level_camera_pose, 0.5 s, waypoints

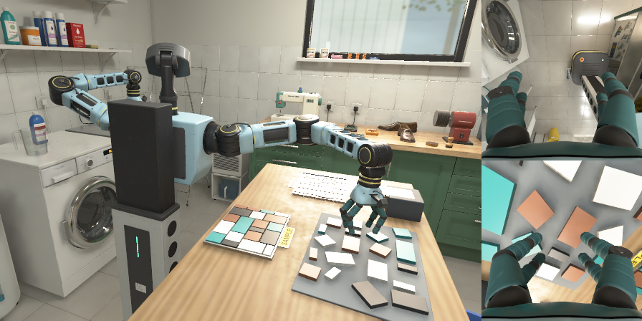R 366 462 779, -2 100 -2, -99 -3 -11, 55, tips 18 -36 131, 19 35 131, -19 35 131, -19 -35 131. L -503 322 1451, -1 100 -1, 93 1 -36, 112, tips 19 66 131, 19 -66 131, -19 -66 131, -19 66 131. Base. Camera 522, 1 32 95, 100 -3 0
R591616445498600498401497489055t500500500i500500500m500500500r500500500 L374580613499600499593501464112t500500500i500500500m500500500r500500500 B500500500

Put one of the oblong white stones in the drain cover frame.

R593619413500600500408500539055t500501500
